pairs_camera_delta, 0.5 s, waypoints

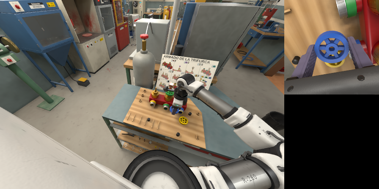R 208 95 613, 1 70 72, 38 -66 64, 56. Base. Camera 601, 0 -69 -72

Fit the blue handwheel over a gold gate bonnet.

position x=+52 y=-94 z=-22 rotation rx=-0.2 ry=-35.8 rz=-36.8 grip=-4 | base forward=+0 left=+0 turn_left=+0.0
